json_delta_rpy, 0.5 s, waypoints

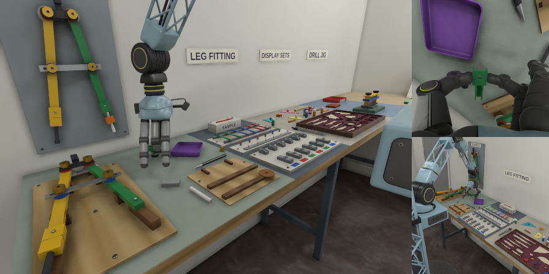R 718 220 41, 0 0 -100, -78 63 0, 23, tips 0 -26 158, 30 106 170, 0 21 160, -30 106 171. Camera 134 533 297, 71 -62 -33, -67 -74 -4

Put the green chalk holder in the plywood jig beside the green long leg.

{"arm": {"position": {"x": -29.7, "y": 26.5, "z": 40.0}, "rotation": {"roll": 0.0, "pitch": 0.2, "yaw": -37.7}, "grip": 0.06, "thumb": {"thumb_x": 0.0, "thumb_y": 7.7, "thumb_z": -3.0}, "index": {"index_x": 0.0, "index_y": -9.0, "index_z": 5.1}, "middle": {"middle_x": 0.0, "middle_y": -12.7, "middle_z": -5.5}, "ring": {"ring_x": 0.0, "ring_y": -11.5, "ring_z": 5.9}}}
